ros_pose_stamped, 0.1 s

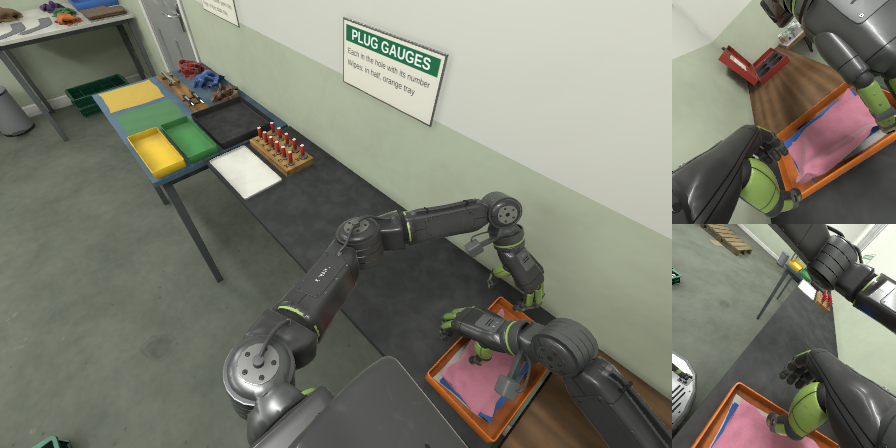R 392 70 125, -1 0 -100, 0 100 0, 50, tips 14 15 124, 21 79 125, 4 80 125, -13 80 122, -28 82 110. L 571 74 124, 0 -1 -100, 2 100 -1, 50, tips 15 -14 124, 21 -79 125, 4 -79 125, -13 -79 122, -28 -81 110. Base. Camera 47 41 794, 41 51 -75, 77 -64 -1
right_pose: {position: {x: 0.3918, y: 0.0696, z: 0.1246}, orientation: {x: 0.001, y: -1.000, z: 0.001, w: 0.004}}
right_gripper: {position: 0.0499}
right_thumb: {thumb_x: 0.0145, thumb_y: 0.0146, thumb_z: 0.1244}
right_index: {index_x: 0.0210, index_y: 0.0794, index_z: 0.1251}
right_middle: {middle_x: 0.0040, middle_y: 0.0795, middle_z: 0.1253}
right_ring: {ring_x: -0.0125, ring_y: 0.0796, ring_z: 0.1217}
right_little: {little_x: -0.0279, little_y: 0.0816, little_z: 0.1095}
left_pose: {position: {x: 0.5711, y: 0.0739, z: 0.1243}, orientation: {x: 0.008, y: 1.000, z: -0.006, w: 0.001}}
left_gripper: {position: 0.0495}
left_thumb: {thumb_x: 0.0150, thumb_y: -0.0145, thumb_z: 0.1241}
left_index: {index_x: 0.0208, index_y: -0.0788, index_z: 0.1251}
left_middle: {middle_x: 0.0037, middle_y: -0.0791, middle_z: 0.1251}
left_ring: {ring_x: -0.0127, ring_y: -0.0795, ring_z: 0.1218}
left_little: {little_x: -0.0280, little_y: -0.0814, little_z: 0.1096}
base: {forward: 0.0000, left: 0.0000, turn_left: 0.000}

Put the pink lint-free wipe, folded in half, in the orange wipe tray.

right_pose: {position: {x: 0.3908, y: 0.0689, z: 0.1256}, orientation: {x: 0.000, y: -1.000, z: 0.002, w: 0.004}}
right_gripper: {position: 0.0539}
right_thumb: {thumb_x: 0.0150, thumb_y: 0.0084, thumb_z: 0.1244}
right_index: {index_x: 0.0210, index_y: 0.0850, index_z: 0.1251}
right_middle: {middle_x: 0.0040, middle_y: 0.0851, middle_z: 0.1253}
right_ring: {ring_x: -0.0125, ring_y: 0.0857, ring_z: 0.1217}
right_little: {little_x: -0.0274, little_y: 0.0856, little_z: 0.1090}
left_pose: {position: {x: 0.5701, y: 0.0742, z: 0.1258}, orientation: {x: 0.008, y: 1.000, z: -0.006, w: 0.002}}
left_gripper: {position: 0.0537}
left_thumb: {thumb_x: 0.0150, thumb_y: -0.0083, thumb_z: 0.1241}
left_index: {index_x: 0.0208, index_y: -0.0849, index_z: 0.1251}
left_middle: {middle_x: 0.0037, middle_y: -0.0852, middle_z: 0.1251}
left_ring: {ring_x: -0.0127, ring_y: -0.0856, ring_z: 0.1218}
left_little: {little_x: -0.0274, little_y: -0.0860, little_z: 0.1091}
base: {forward: 0.0000, left: 0.0002, turn_left: 0.000}
